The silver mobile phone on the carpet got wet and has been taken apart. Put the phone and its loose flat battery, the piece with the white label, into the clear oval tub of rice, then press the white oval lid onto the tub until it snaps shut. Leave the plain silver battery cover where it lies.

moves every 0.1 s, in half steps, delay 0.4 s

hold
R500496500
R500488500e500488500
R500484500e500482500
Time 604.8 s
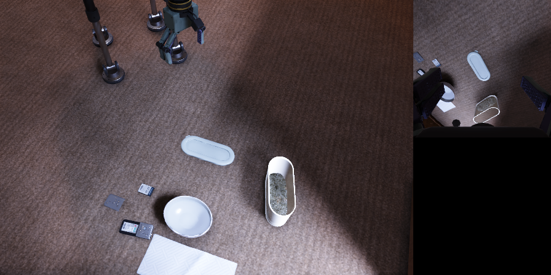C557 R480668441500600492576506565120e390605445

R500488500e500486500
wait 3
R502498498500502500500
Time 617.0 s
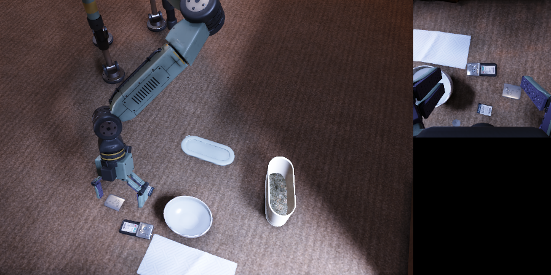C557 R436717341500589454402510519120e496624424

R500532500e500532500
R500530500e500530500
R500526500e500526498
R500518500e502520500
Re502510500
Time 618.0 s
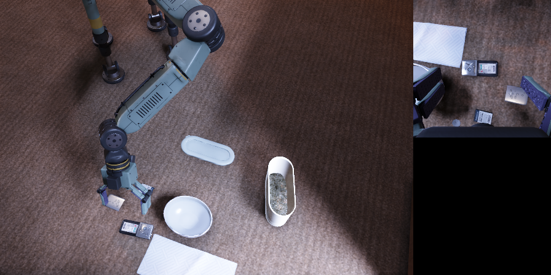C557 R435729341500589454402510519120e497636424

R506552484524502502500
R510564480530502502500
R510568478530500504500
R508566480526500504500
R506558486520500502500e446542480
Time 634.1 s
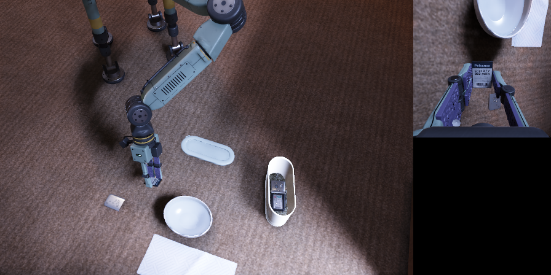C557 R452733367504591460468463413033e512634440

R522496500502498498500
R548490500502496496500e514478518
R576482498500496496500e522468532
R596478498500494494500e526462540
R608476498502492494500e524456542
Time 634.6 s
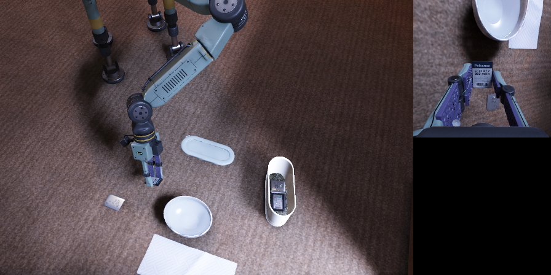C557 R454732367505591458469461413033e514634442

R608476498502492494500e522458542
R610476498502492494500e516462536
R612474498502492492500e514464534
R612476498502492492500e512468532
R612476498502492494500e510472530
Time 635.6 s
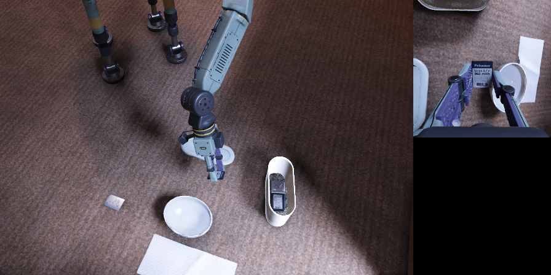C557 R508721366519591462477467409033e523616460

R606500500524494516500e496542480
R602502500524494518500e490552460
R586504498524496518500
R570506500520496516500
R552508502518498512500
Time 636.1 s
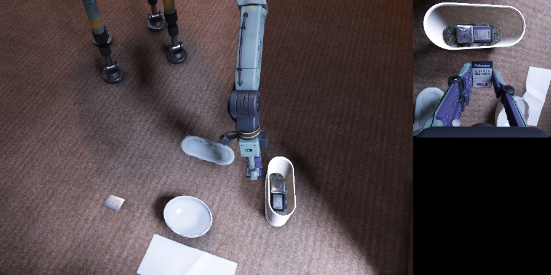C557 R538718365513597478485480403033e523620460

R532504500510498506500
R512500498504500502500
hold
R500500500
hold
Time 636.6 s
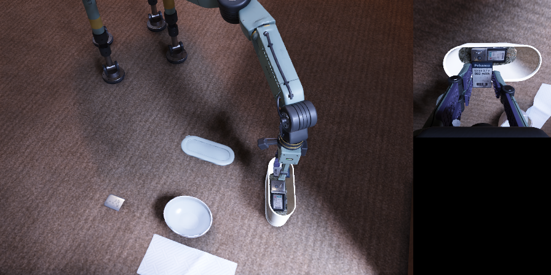C557 R555720365499600495490495401033e516633446

hold
hold
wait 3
R500504500
R498524502502498500500
R496550504
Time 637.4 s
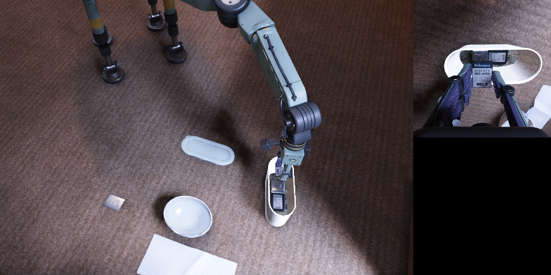C557 R555720365500600495490495401033e516633446

R496574504
R500582502
R500578498e470554470
R500566498e468544470
R500550498
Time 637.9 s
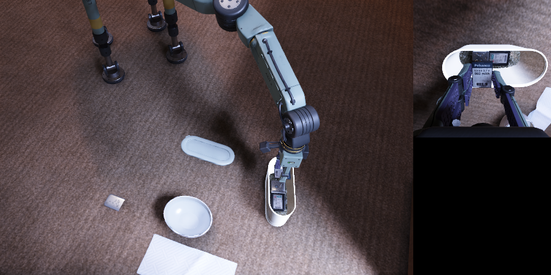C557 R554725366500600496490496401033e515637445

R502534500
R502516500
hold
hold
hold
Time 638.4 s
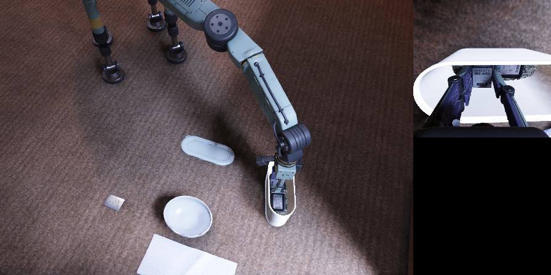C557 R554744366499600496490496401033e507651438

R500500500500500500512
hold
hold
hold
hold
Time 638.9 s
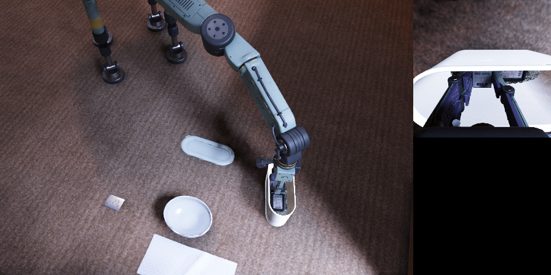C557 R554745366500600496490496401033e506651437

hold
R500474500
R500446500
R502414500
R498404502500500500540e538424534
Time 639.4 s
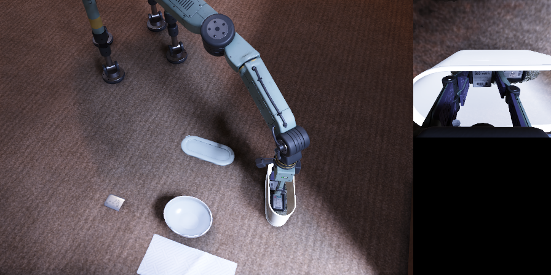C557 R554745366500600496490496401045e506651437

R492392506498502498540e542412548
R480402514494504494540e544408564
R466438528490504488540
R454468534484506484540
R442494544482508482539
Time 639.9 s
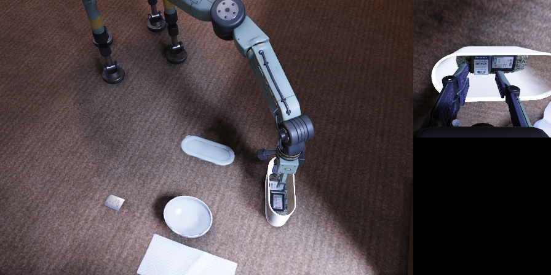C557 R554730366501600496490496401046e514639444

R432494550480510480500e516428576
R420500558480512478500
R410514566482512482500e510466568
R408522564486512488500e514502564
R410530562492512492500
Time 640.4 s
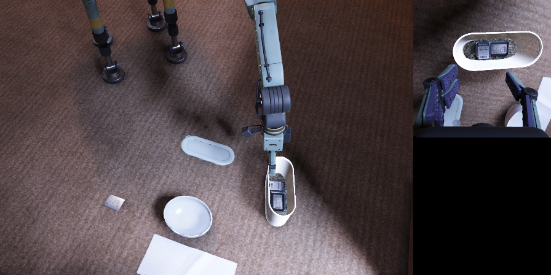C557 R545715373513598484484486402084e524618464

R412534560496512494500
R416542562498512496500e508532526
R420546560500510498500e506536516
R422546558504510500500
R432542550504510502500
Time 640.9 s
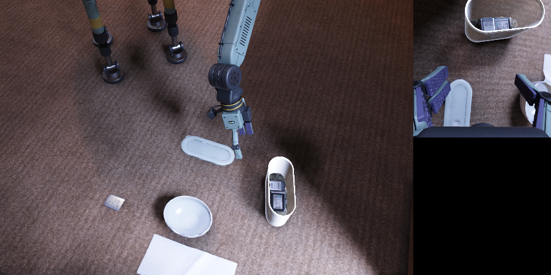C557 R520719391525591468470475408105e528612482

R448532538502508502500
R464522526502504502500
hold
R496502504
R500500500
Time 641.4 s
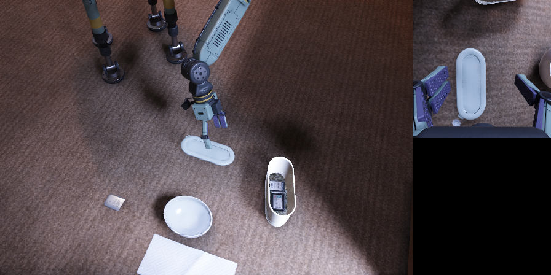C557 R502729405523591466462476411105e529620486

hold
R500504500502500500500e498496488
R498514498508500504500
R496528498516500508500
R494542500524500512500
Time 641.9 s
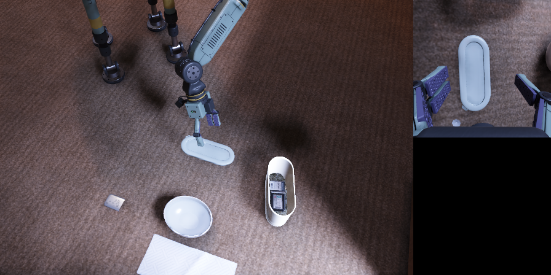C557 R497732408522592466460477411105e529624487

R494550500528500514500
R494554498530500514500e492524448
R492552498526498514500e492544462
R494548500520498510500e494544476
R498546500512500508500e492540478
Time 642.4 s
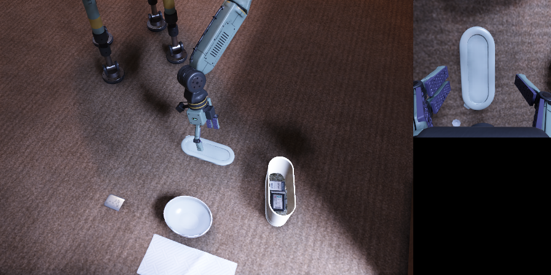C557 R496739408516596479462486409105e529624480

R500542498506500504500e494534486
R500538498e498540504
R502520500
hold
hold
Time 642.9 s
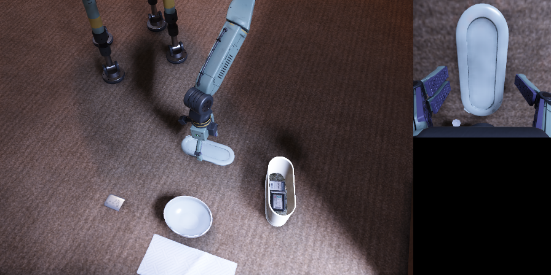C557 R495754408506600497463500407105e526635469

hold
R500498500500500500460
R500498500500500500460
R500500500500500500460
R500500500500500500460
R500500500500500500460
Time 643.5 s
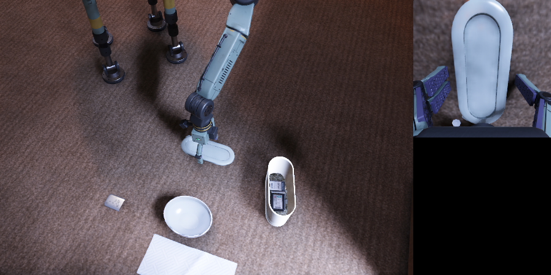C557 R495756408506600497463500407105e526638470

R500500500500500500490
R500500500500500500490
R500500500500500500490
hold
hold
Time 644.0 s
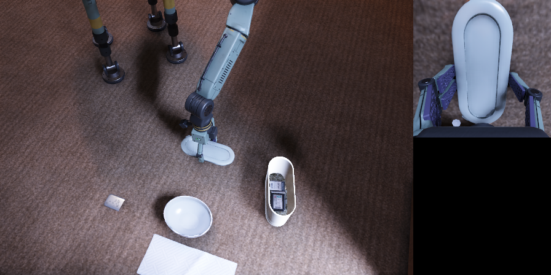C557 R495756408506600497463500407087e526638470

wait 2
R502476496498504498500
R506452494494508494500
R514444488486514488500
R520450486482520484500e506458518
R522450482480522482500e506458520
R522452480480522482500e506462524
R520454480480522484500
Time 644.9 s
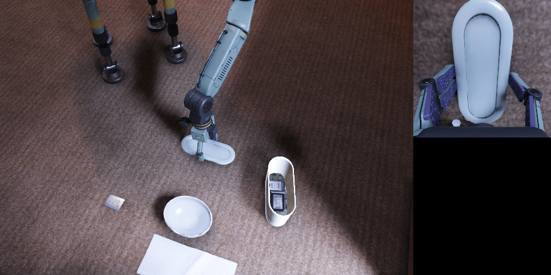C557 R496750407509599494459498409086e527633473

R518460484482520486500
R514470488486514488500
R510480492490510492500
R504490496
hold
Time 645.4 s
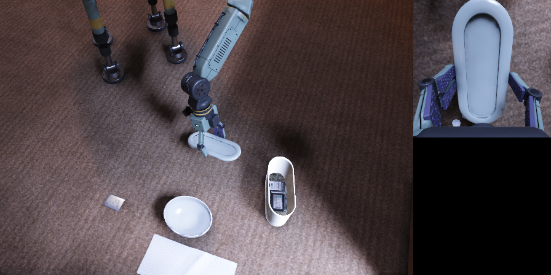C557 R501737402521594473441490420086e529624479

R500500500500500500500
hold
hold
hold
hold
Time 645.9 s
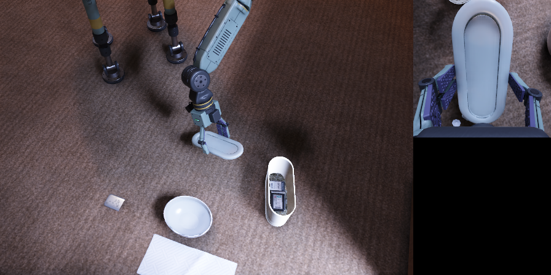C557 R503733400523591466436488424086e529623481

hold
R514492488502508496500
R532482474504516492500e494462476
R548472462506524488500e490446468
R556466456508528488500e490454476
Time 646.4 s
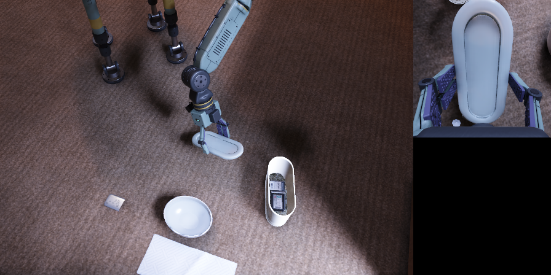C557 R503733400523591466436488424086e529623481

R562464450510532488500e490468478
R564466448510532488500e492478480
R564474448512532488500e494488480
R562478450512532490500e496502482
R562484450514534494500e496512476
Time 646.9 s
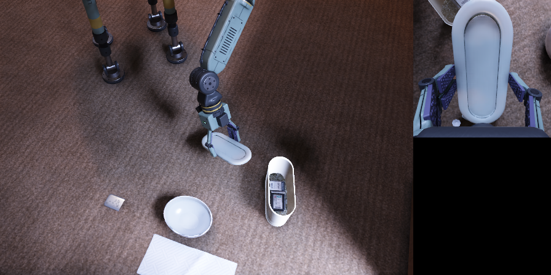C557 R512729393524591466424497435086e527614476

R560490454516532496500e494512470
R560492452518532496500e492518460
R556498454520532496500
R556502454520532498500
R554506456520530500500
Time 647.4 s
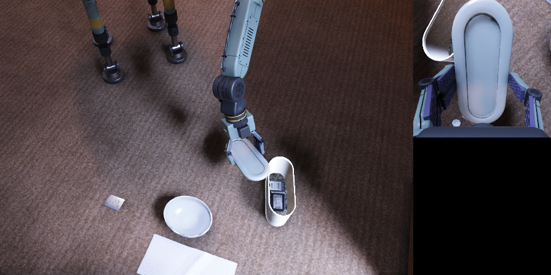C557 R531722378522593470407510464086e525613469

R552508458522530500500
R546510462520528500500
R536508470516520500500
R526506480512514500500
R514502490
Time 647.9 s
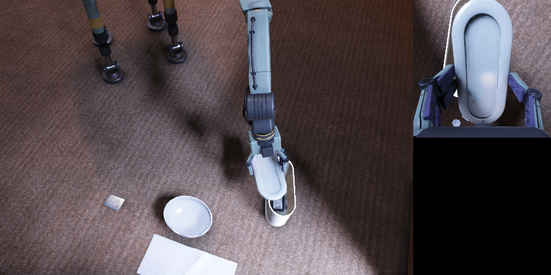C557 R544722367516597481402515491086e523621459

R506500498
R502500500
hold
R500500500500502500500
hold
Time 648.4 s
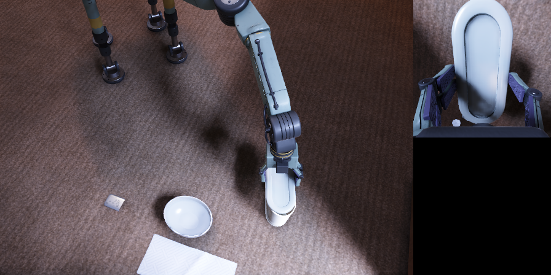C557 R552724360513599492401513509086e516632446

hold
hold
hold
hold
hold
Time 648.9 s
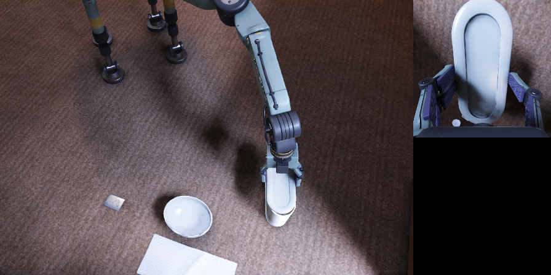C557 R553724360513599491401514510086e516632446

hold
R500508498
R500516496
R500518496
R502512498
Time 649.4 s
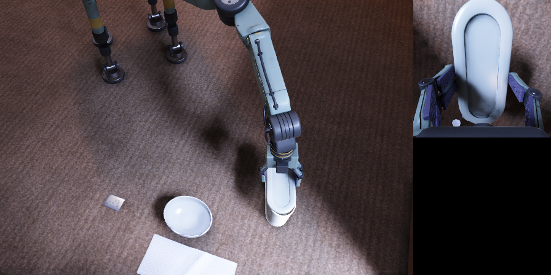C557 R553724361513599491401514510086e516632446

R504508500
R506504500
R508502500500500502500
R506502498500500506500
R504502498502500508500
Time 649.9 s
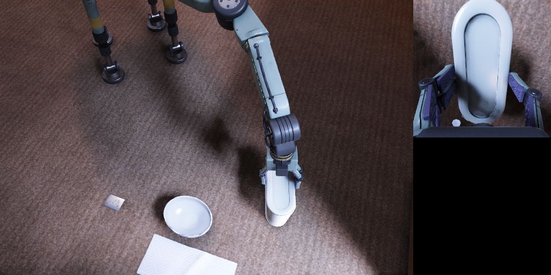C557 R553727360513599492401514510086e515635444

R504502498502500510500
R504506500502500510500
R504506500500500510500
R504504500500500510500
R502506500500500508500
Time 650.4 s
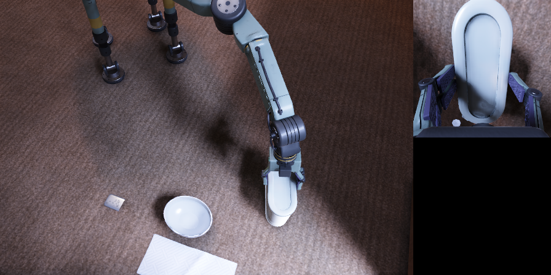C557 R554728360508599492401509510086e513638442

hold
hold
R502498500500500500500
hold
R500500500
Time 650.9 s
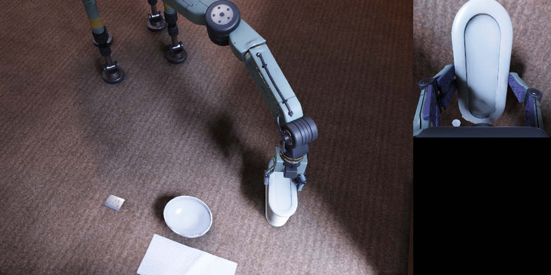C557 R555729360500600493401500510086e509643437

hold
R500504500
R500508500
R500512500
R500514500
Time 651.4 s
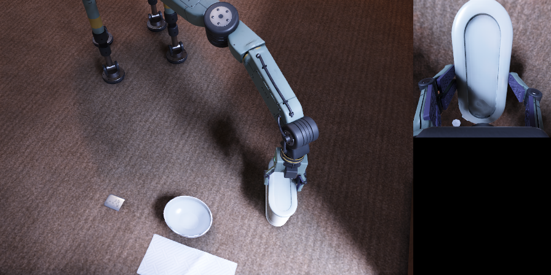C557 R555729360500600493401500510086e509643437

R500518500
R500520500
hold
R498520502
hold
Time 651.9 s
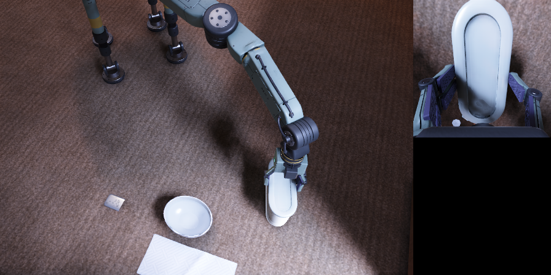C557 R555730360499600493401500510086e508644437

hold
R498512502
R498506502
R498498502
R498492502
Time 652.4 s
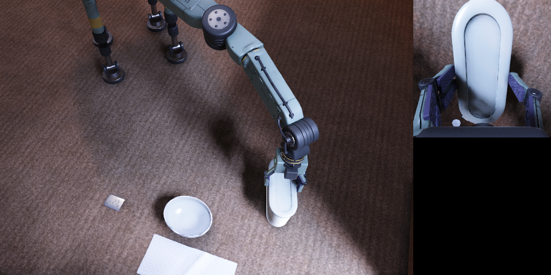C557 R555730359499600493401500510086e507644436

hold
R502492500
hold
hold
hold
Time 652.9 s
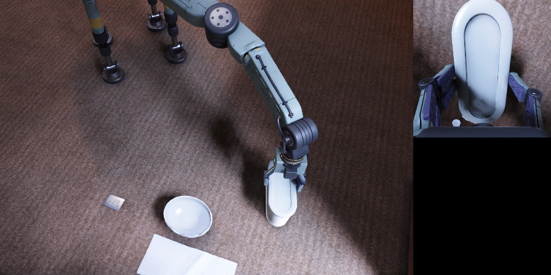C557 R555730360500600493401500510086e509643437

hold
hold
hold
hold
hold
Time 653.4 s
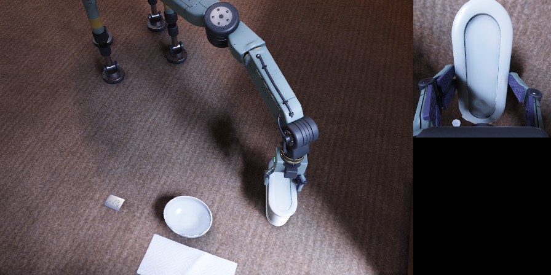C557 R555729360500600493401500510086e509643437

hold
hold
hold
hold
hold
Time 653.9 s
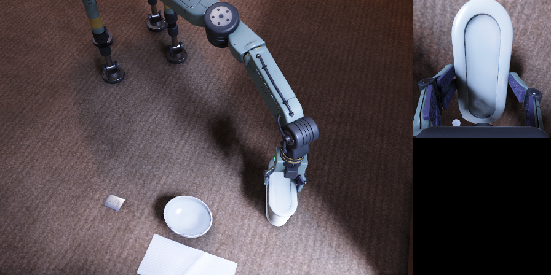C557 R555729360500600493401500510086e509643437

hold
R500502500
R500506500
R500506498
hold
